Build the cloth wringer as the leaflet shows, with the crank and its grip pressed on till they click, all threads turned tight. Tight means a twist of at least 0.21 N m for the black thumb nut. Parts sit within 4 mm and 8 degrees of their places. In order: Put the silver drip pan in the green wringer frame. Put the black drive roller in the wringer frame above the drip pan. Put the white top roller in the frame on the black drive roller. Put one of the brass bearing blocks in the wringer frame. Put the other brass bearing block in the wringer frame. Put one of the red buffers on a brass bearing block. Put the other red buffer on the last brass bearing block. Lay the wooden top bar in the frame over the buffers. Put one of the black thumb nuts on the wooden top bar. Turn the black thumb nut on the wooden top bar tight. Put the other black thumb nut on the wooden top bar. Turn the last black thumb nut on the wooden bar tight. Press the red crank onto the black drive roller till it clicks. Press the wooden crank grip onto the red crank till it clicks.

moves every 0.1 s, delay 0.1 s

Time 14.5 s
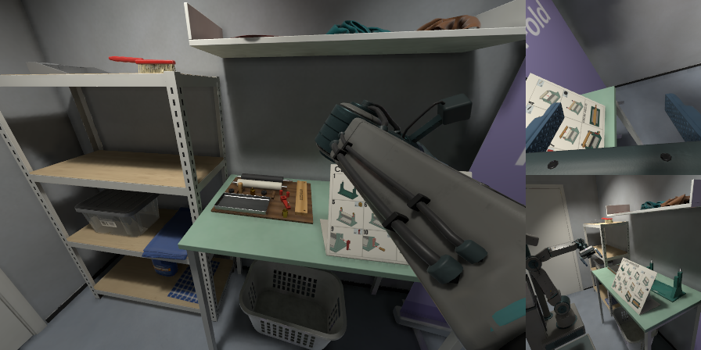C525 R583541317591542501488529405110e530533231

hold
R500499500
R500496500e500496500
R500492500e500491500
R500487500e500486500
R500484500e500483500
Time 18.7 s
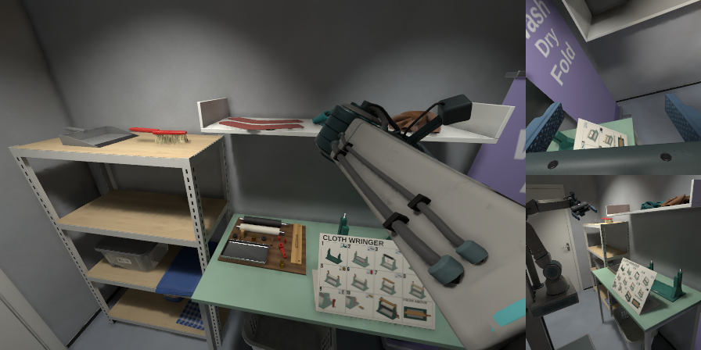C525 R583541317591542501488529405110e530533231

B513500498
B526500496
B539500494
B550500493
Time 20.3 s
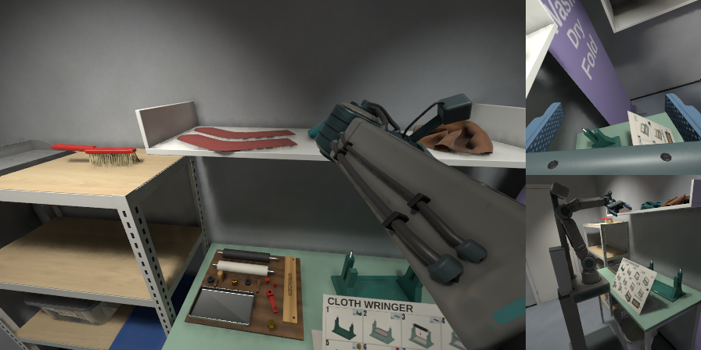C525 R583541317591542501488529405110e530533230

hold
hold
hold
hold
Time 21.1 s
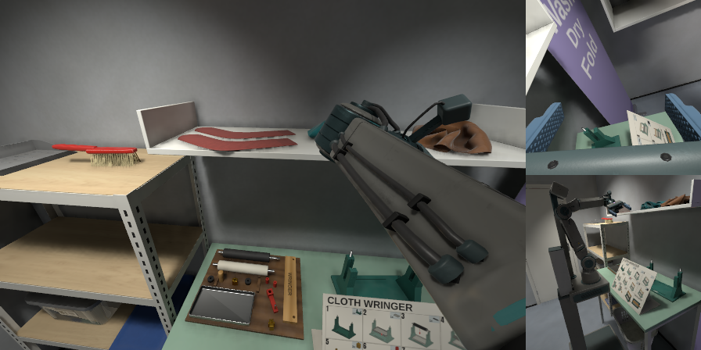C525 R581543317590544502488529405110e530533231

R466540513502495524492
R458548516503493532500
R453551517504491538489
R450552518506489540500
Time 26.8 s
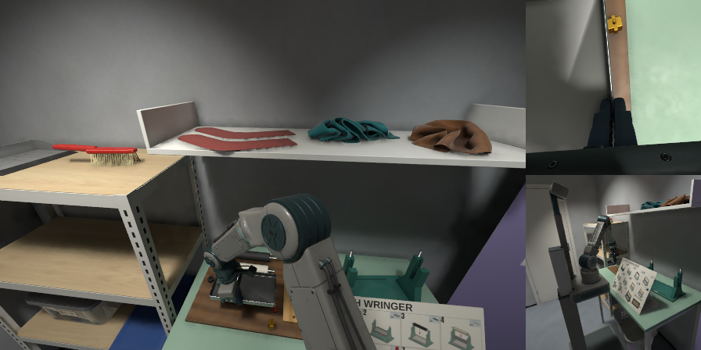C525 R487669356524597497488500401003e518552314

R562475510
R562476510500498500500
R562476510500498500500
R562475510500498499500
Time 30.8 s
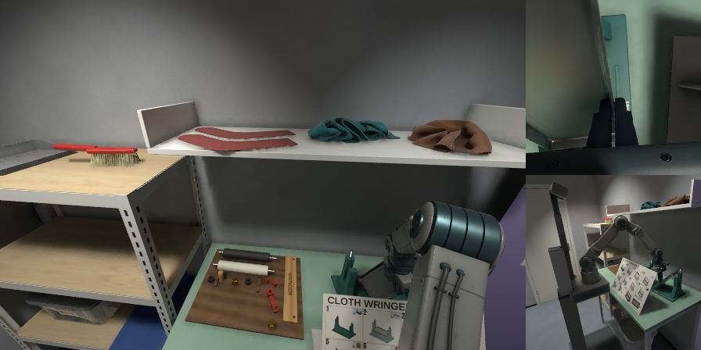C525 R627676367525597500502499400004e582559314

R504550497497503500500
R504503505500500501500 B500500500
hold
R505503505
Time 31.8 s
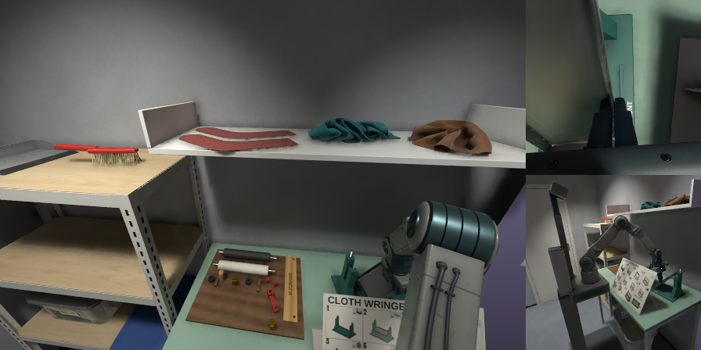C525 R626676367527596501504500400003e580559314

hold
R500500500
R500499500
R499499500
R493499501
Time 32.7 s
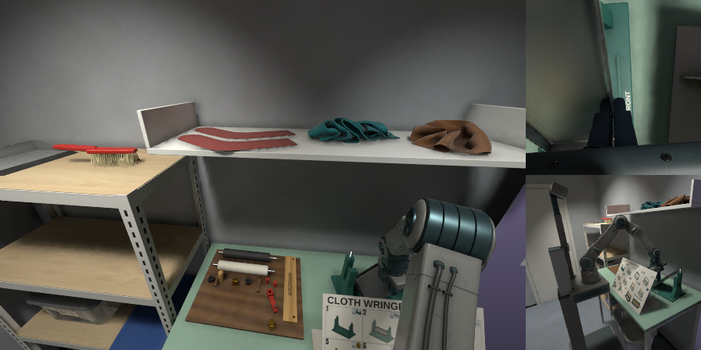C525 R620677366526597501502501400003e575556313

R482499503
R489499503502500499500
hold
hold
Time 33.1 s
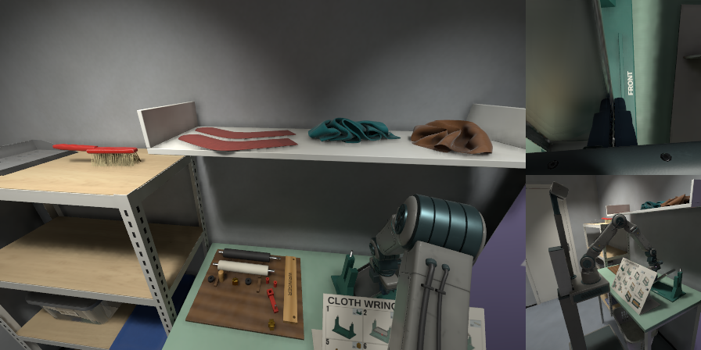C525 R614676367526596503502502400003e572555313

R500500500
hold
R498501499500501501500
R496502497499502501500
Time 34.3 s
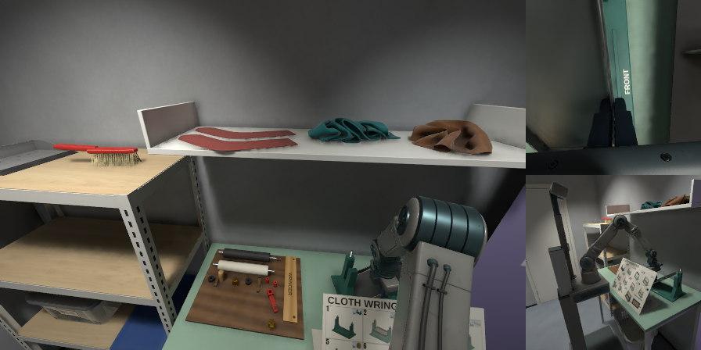C525 R614680366523597501499501400003e575557314

R504506500
R504506500
R504505500
R504506500
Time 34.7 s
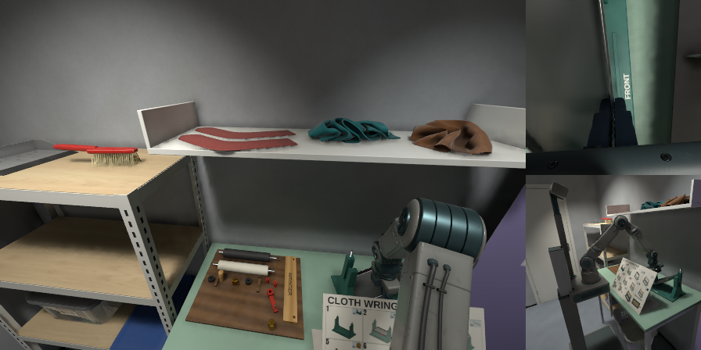C525 R616681365523597501499501400003e576558315

R503506500
R503506500
R503506500
R502507500
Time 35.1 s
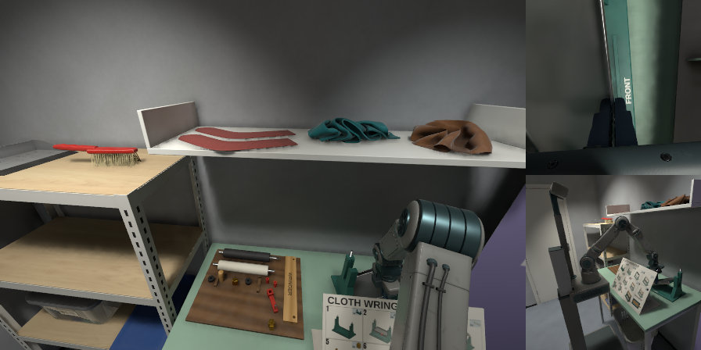C525 R617684366523597500499501400003e577560316

R502507500
R501506500
R502506499
hold
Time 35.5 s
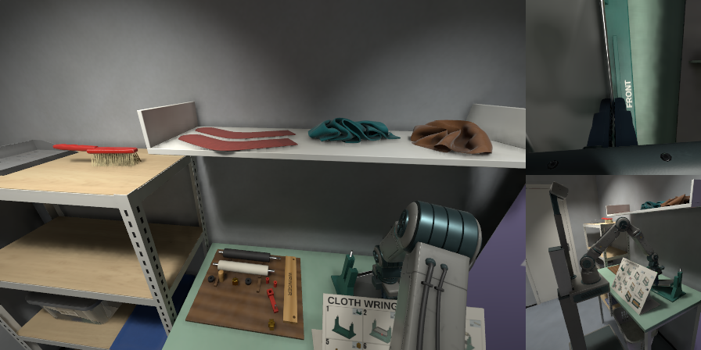C525 R618686366523597501499501400003e578561317

R501502500
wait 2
R500501500
R499503499
R499505498
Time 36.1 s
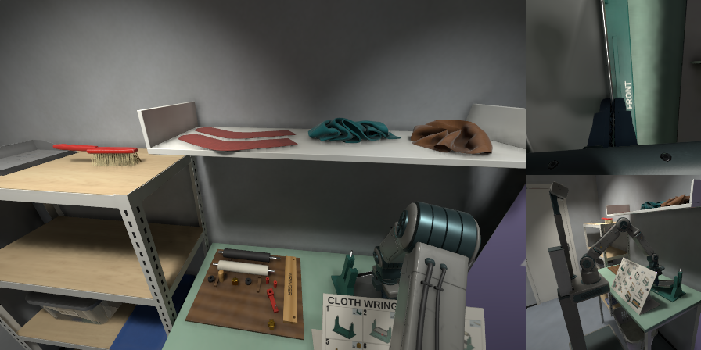C525 R618687365523597501499501400003e578562318

R499506499
R500506499
R500506500
R500507500
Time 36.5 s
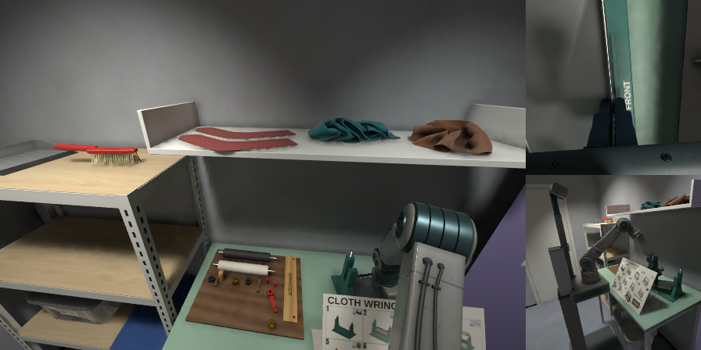C525 R618689365523597501499501400003e578563319

R500507500
R500506500
R500505500
R500506500
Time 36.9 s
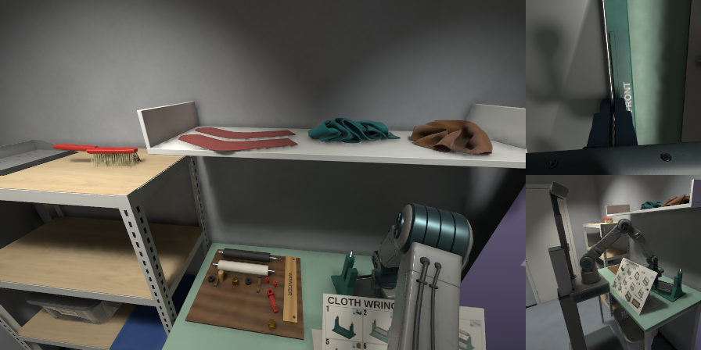C525 R618692365523597500499501400003e579565320

R500506501
R500506500
R500506500
R500506500
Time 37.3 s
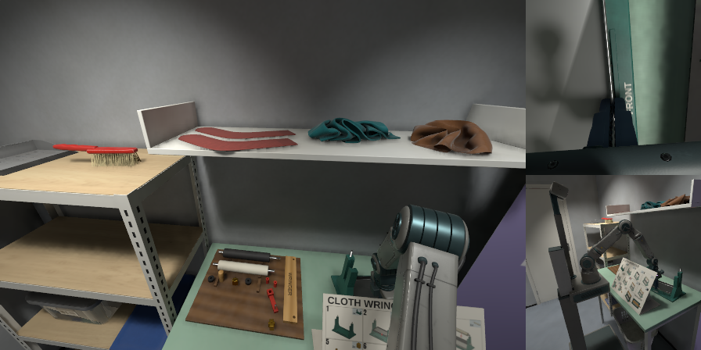C525 R617694365523597501499501400003e579566321

hold
R501501500
hold
hold
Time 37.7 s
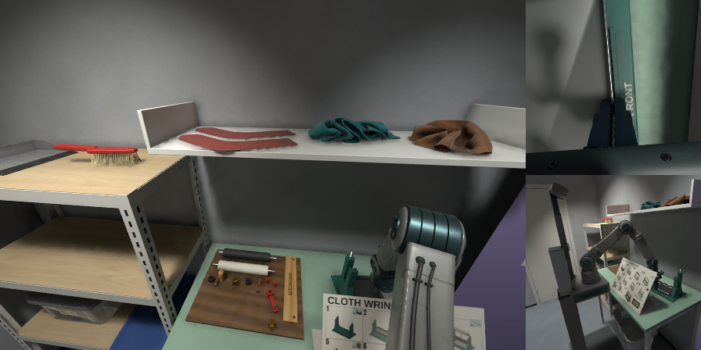C525 R617695365523597501499501400003e579567322

R501501500499500498513
hold
R500500500500500499500
hold
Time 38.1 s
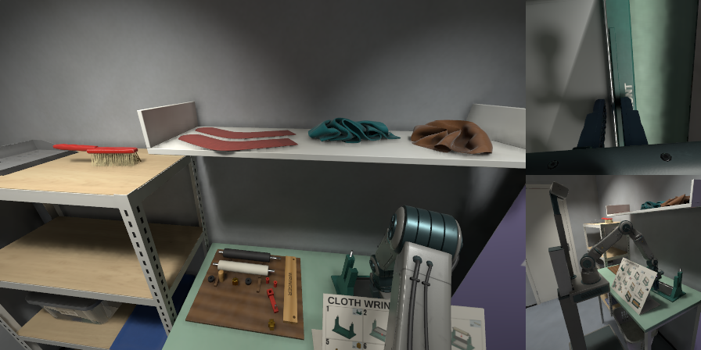C525 R618696365524597500499500400016e578567322

R500496500
R498488501
R496477500
R495466500502500500500
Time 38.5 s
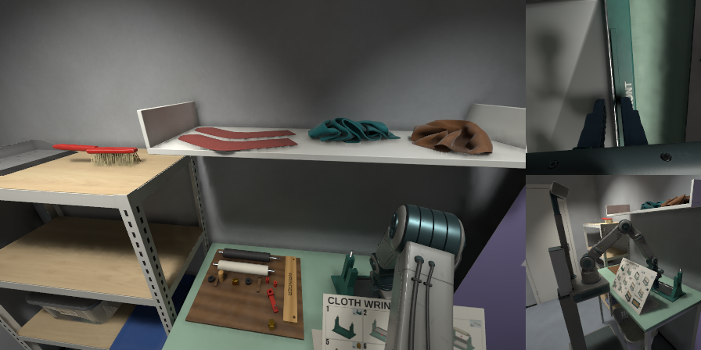C525 R617691365524597500499500400016e577564320

R493457500504500501500
R488448500507499501500
R480444500510499502505
R470444499511499503500
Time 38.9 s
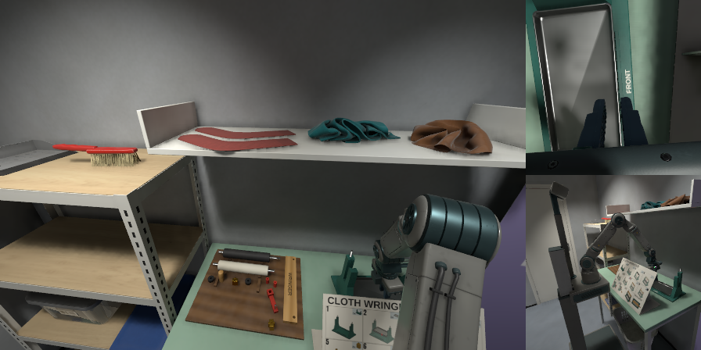C525 R611670365523597510500510401019e572549306

R461450498512499503507
R451459499512499504500
R442470503511499505506
R438482509510499506500
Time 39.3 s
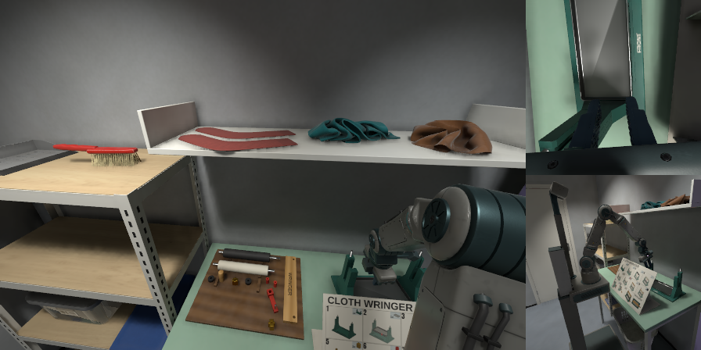C525 R592652365518595527500528404032e561537289

R437492517509499507507
R438499524507500508500
R440505530505500508506
R442510533503500507500
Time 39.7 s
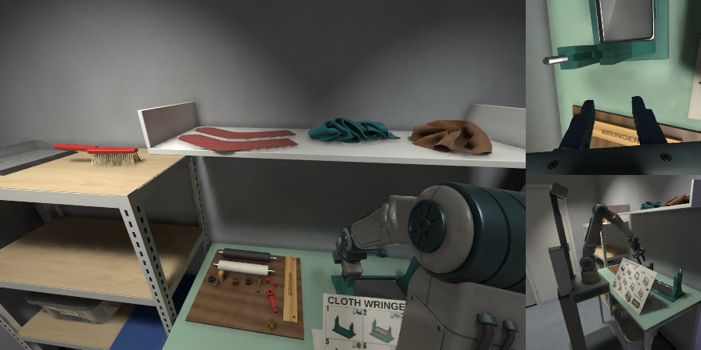C525 R565651374508592538497538407045e554536290

R443512534502500506505
R443513533501501506500
R444514532501501505503
R444516531501501504500
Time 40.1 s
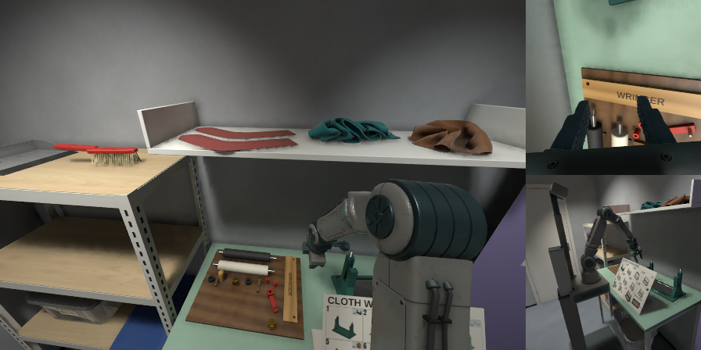C525 R541656389501592539493539408053e547542303

R444517530500501503500e468518531
R444517529500502502500
R444517528
R445517528500502500500
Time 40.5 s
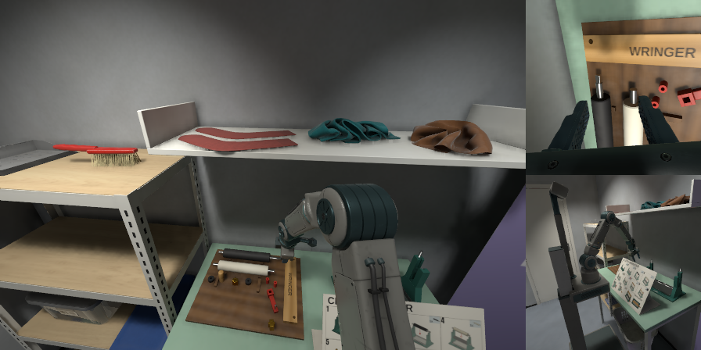C525 R517664401499592539490539408053e533551316

R445517527500503499500
R445518527500503498500
R447517526500502497500
R452517524500502497500
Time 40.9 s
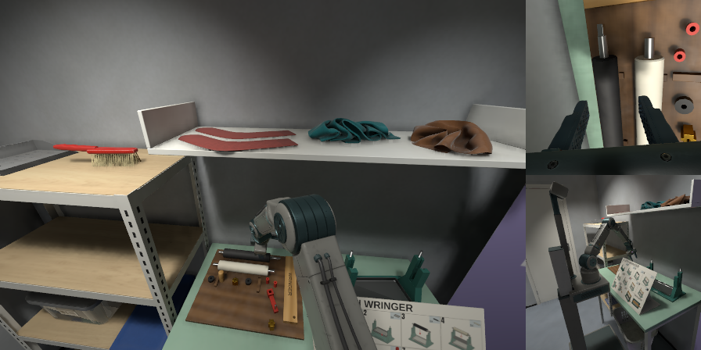C525 R494671413502593538487538408053e516564325

R460515520500502498500
R471512514500501499500
R484510510500500499500
R494512508
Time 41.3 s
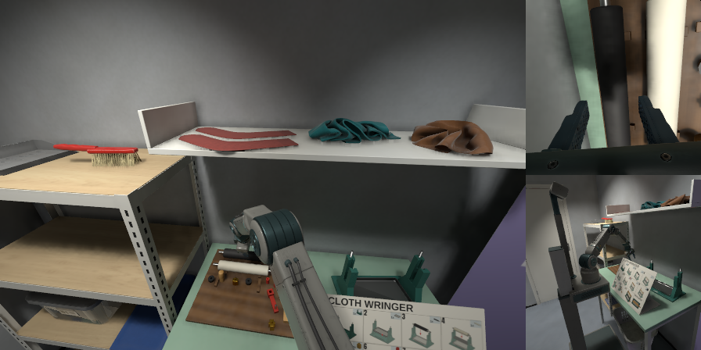C525 R481676420506593537487538408053e506576330

R499511505
R501506502
R501501500
hold
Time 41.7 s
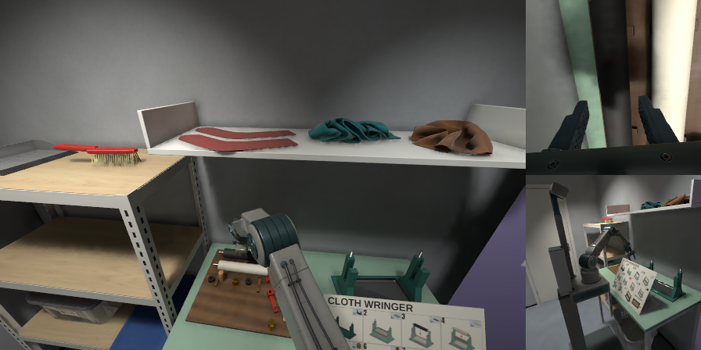C525 R481680421506593537487538408053e506578332

hold
R500506502
R500513504
R501520507
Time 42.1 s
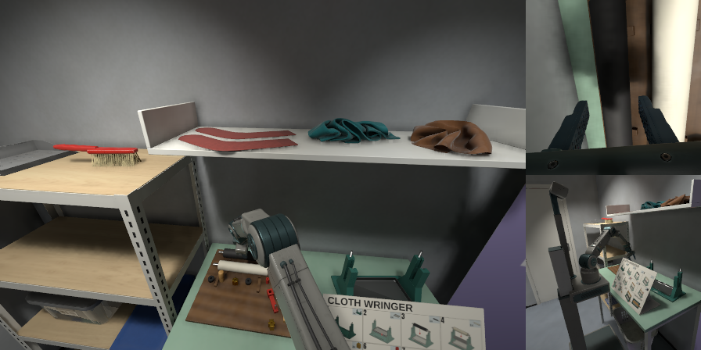C525 R481682422506593537487538408053e505580333

R501524509500500501500
R501523509
R501520508
R501516506
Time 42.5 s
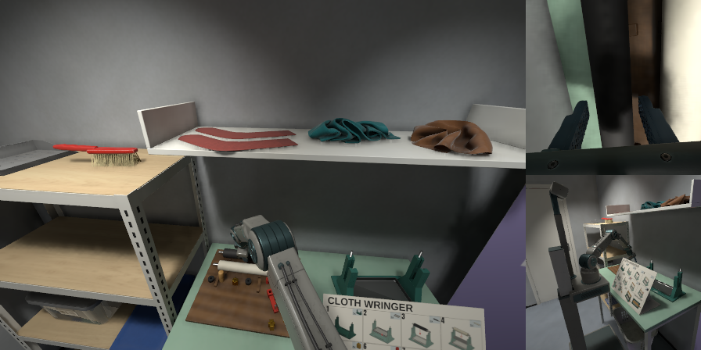C525 R481692426505593537487537408053e505589337

R501512504
R501506503
hold
hold
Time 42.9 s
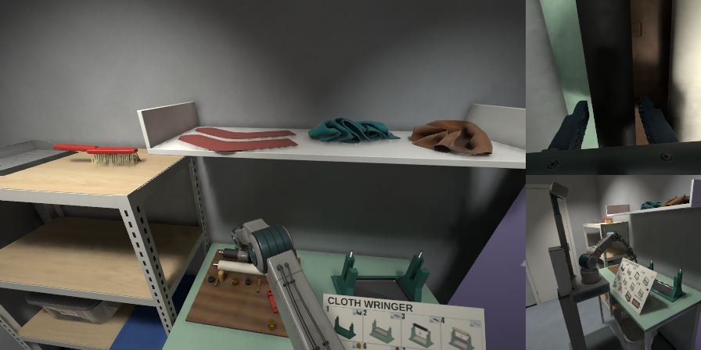C525 R481695427505593537487537408053e505592338

R500499500500500500460
R500500500500500500460
R500500500500500500460
R500500500500500500490
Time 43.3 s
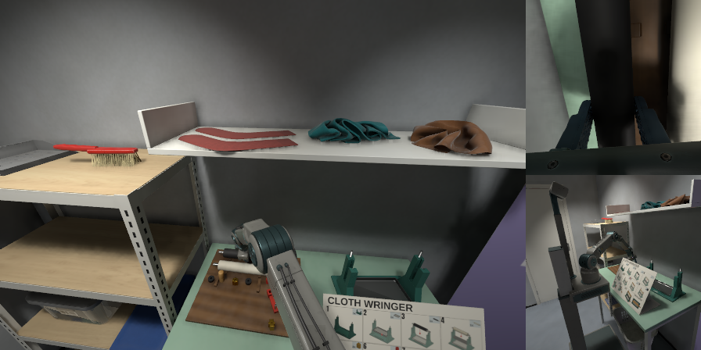C525 R481695427505593537487538408044e505592338

R500500500500500500490
R500500500500500500490
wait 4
R500490500
R501481500
R503475500
R509475497
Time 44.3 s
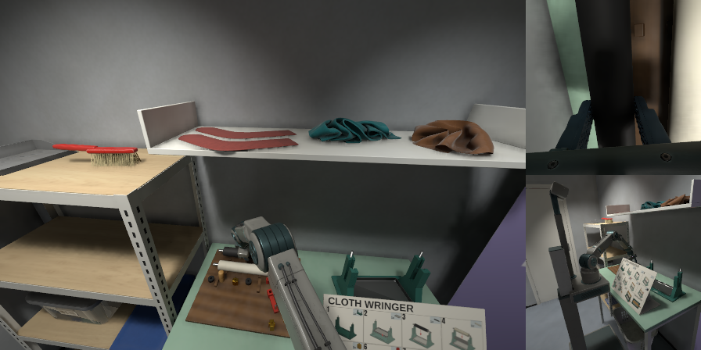C525 R482690427505593537487537408044e507588337

R521476495
R534475493
R548472489
R556469487
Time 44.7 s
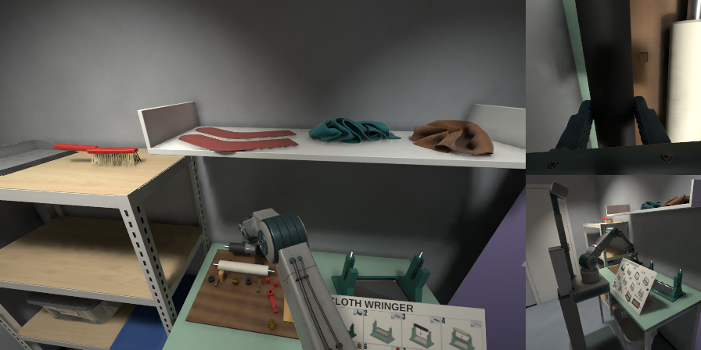C525 R495680424505593537487537408044e515576334

R560467486
R561468486
R561469485
R561469485
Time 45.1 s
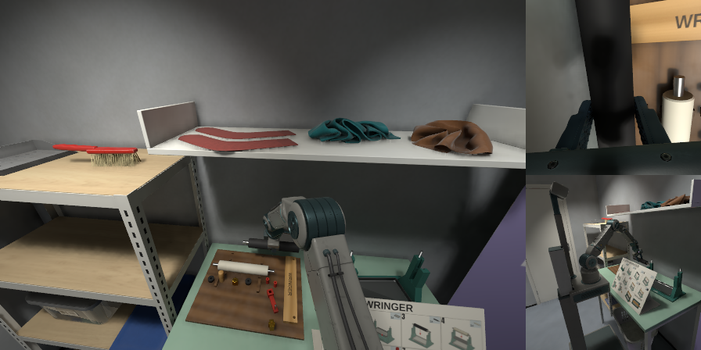C525 R521668418505593537487538408044e532562327

R560468484
R561469484
R561469483
R561470483
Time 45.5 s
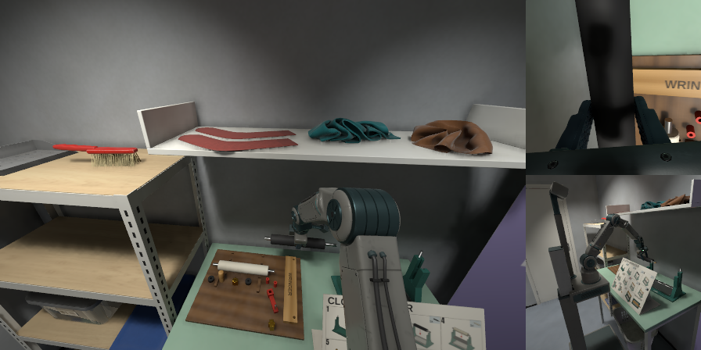C525 R547656411505593537487537408044e548552317

R560470482e530484476
R560471480499500501500e528487475
R559471479498499501500e528489475
R560472477498497500500
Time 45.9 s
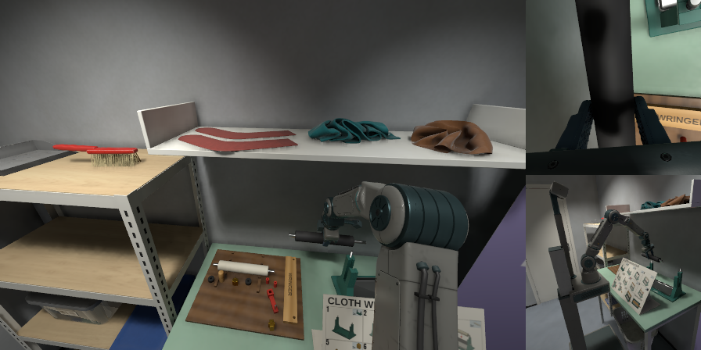C525 R572645402504593535488536407044e561546307

R559473475497496500500
R559476473496495500500
R559481471496495501500
R559487470496495501500
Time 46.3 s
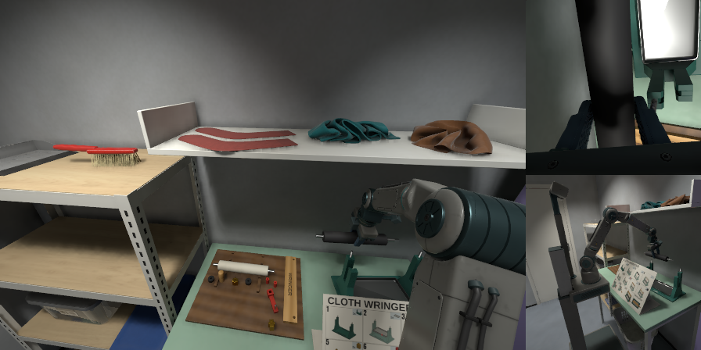C525 R597636391501595530495530405044e572544297

R555496471496496500500
R548503475497497500500
R535507483
R523506489
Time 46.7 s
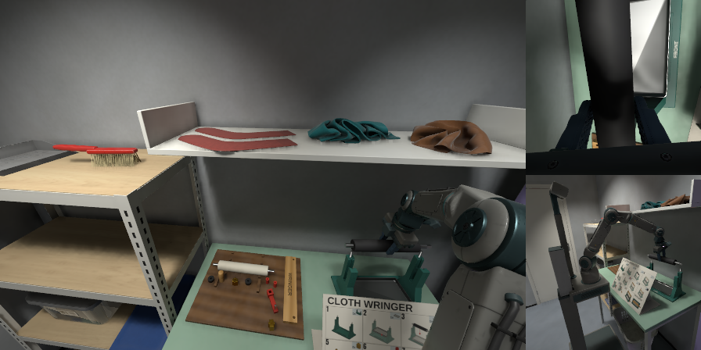C525 R617637381499597526499526403044e581547294

R510502495
R502498498
hold
hold
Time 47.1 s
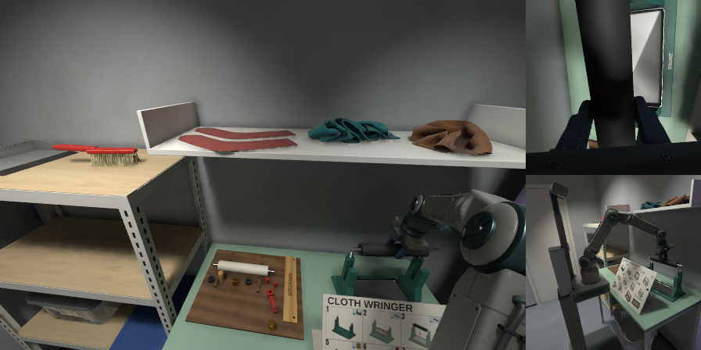C525 R620638380500597526499526403044e582547293

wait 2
R499505500
R499514500
R499523500500499499500
R499527499
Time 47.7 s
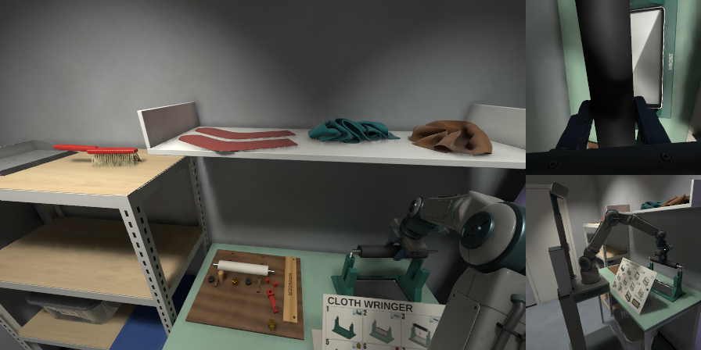C525 R620642380500597526499526403044e583549295

R499529499
R500530499
R499531499
R499531500
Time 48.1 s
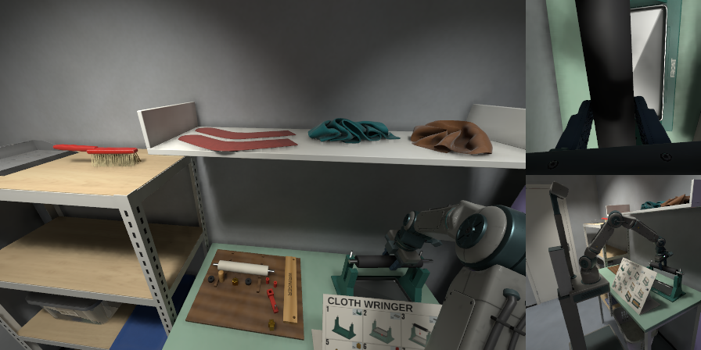C525 R620656380501597526500526403044e587553299

R499531499
R499530499
R499528499
R500525499
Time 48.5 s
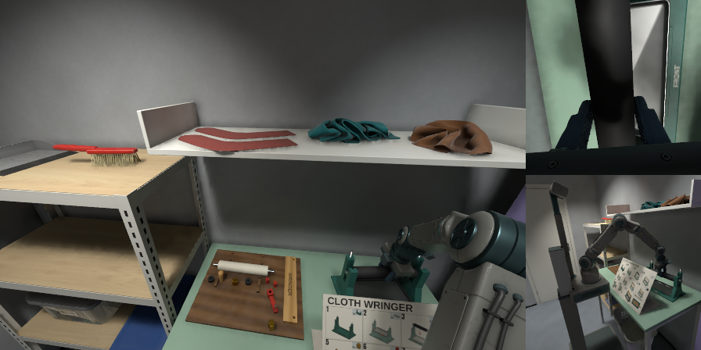C525 R620670380501597526500526403044e591559304

R499519499
R499514500500500500510
hold
R499502499
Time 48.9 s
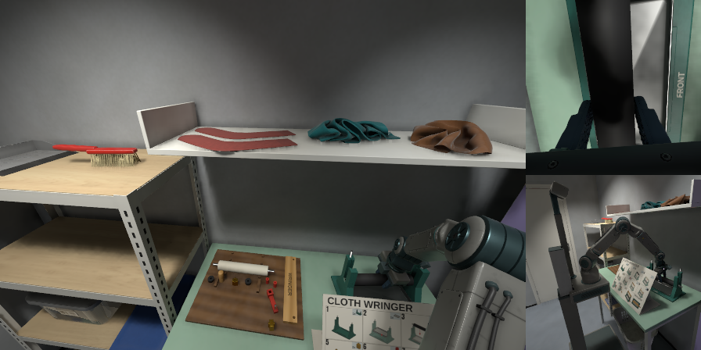C525 R620678380501597526500526403054e593563307

hold
hold
R500500500
hold
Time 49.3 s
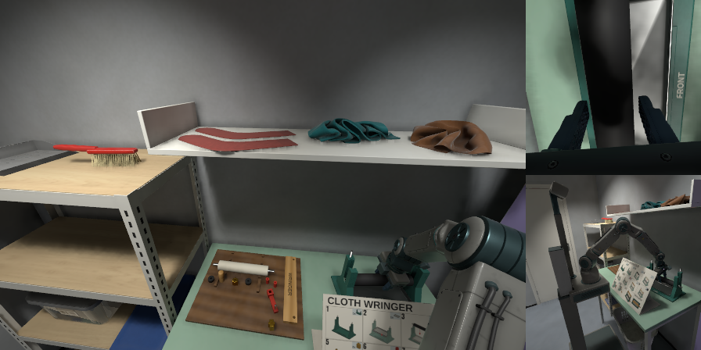C525 R620679380501597526500526403054e593563306

hold
hold
R500491497
R500483495
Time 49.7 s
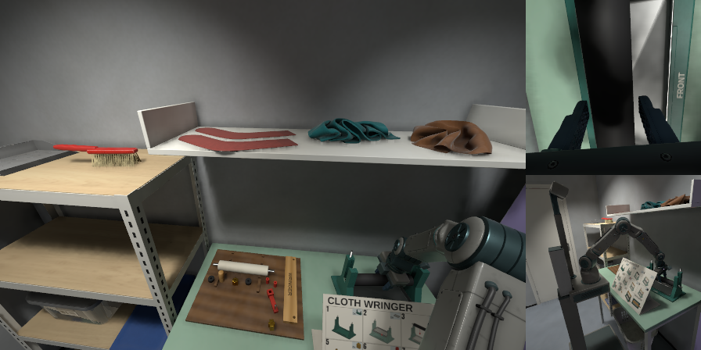C525 R620678379501597526500526403054e593562305

R498479495
R495479497501501500500
R487474500501501499500
R478468502501501498500
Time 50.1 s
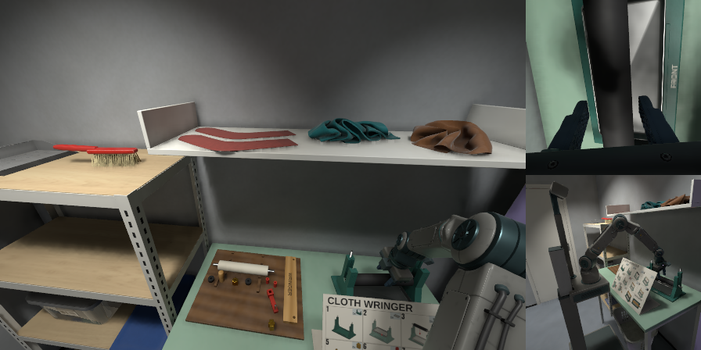C525 R617668378501596527499527404054e589556301

R468460505502501497500
R461456507503502496500
R456455508504503496500
R452458510505503496500
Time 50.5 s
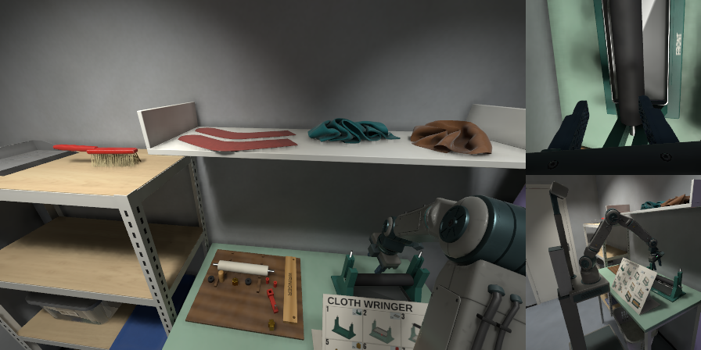C525 R601650381507595531498532405054e573544296

R448466512505503498500
R444475514504502500500
R440490515504502502500
R438504515504501503500
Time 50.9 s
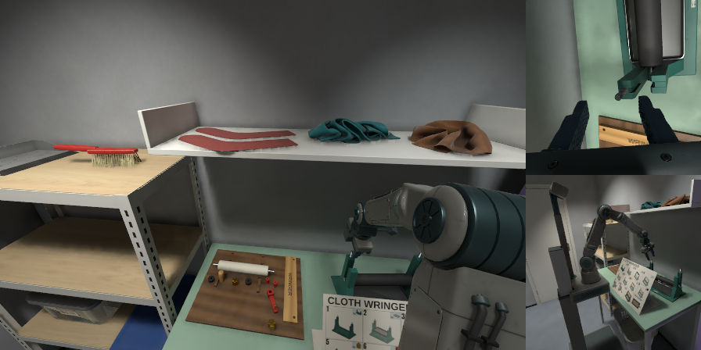C525 R578640387510592538495538408054e558538293

R438515513503501504500
R438520512502500505500
R439523511501500506500
R439523509500500506500
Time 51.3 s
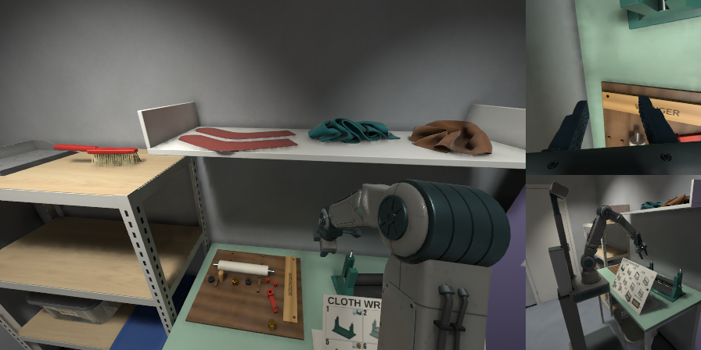C525 R552647392503591540491541409054e551540300

R438522508500500505500e474510521
R438522508500500505500e470511521
R438523507499501504500e468513521
R440523507498501502500
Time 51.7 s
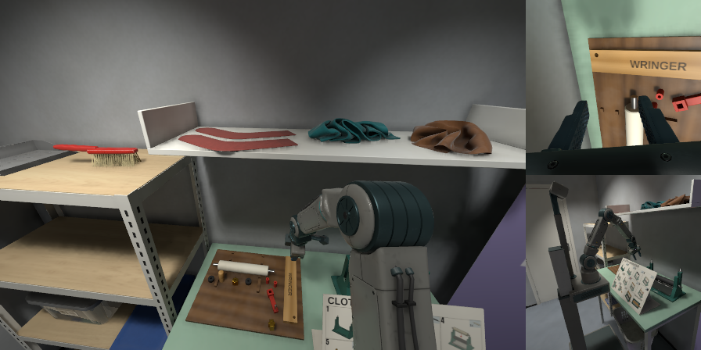C525 R525657395497592540487539409054e539545309

R440522507499501500500
R440521506499501498500
R440521506499501497500
R442522507499502496500
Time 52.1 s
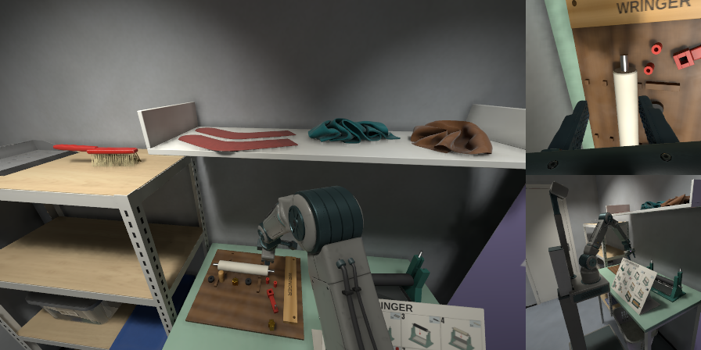C525 R500666399499593537487537408054e520553316

R446521506500502496500
R452519505501501496500
R464515504
R477512504500501499500
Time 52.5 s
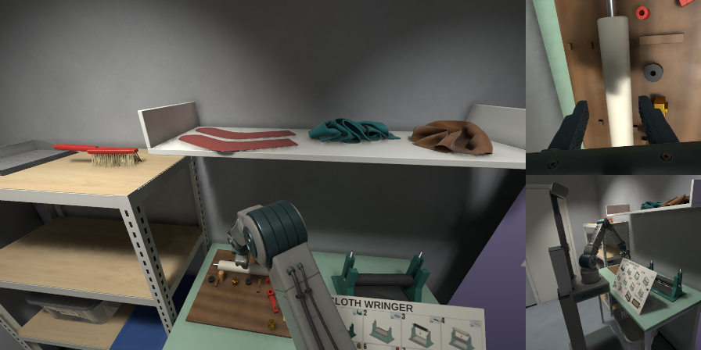C525 R480674401505593537487538408054e503563319

R490511505
R497512505
R501508504
R501503501
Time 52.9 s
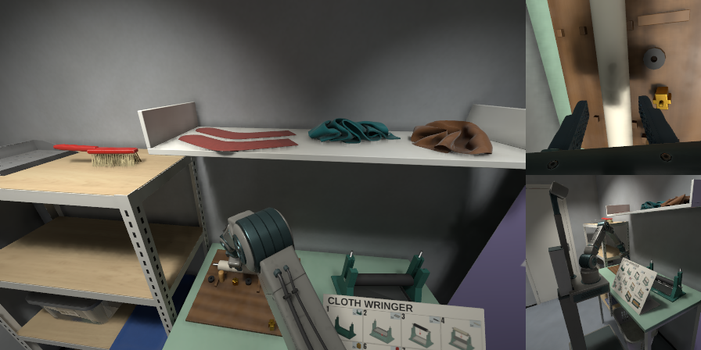C525 R477679403506593537486537408054e500568321

hold
hold
R501506502
R501514505
